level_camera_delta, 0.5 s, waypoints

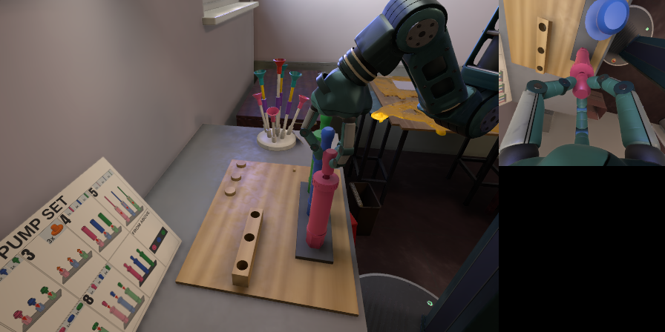R 150 278 437, -2 100 -2, 92 1 -39, 21, tips 0 -18 150, 15 9 150, -18 10 150. Base. Camera 549, -1 56 83, 100 2 0

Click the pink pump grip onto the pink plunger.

R499500500500500498500t500530481i463479469m537479471 B500500500
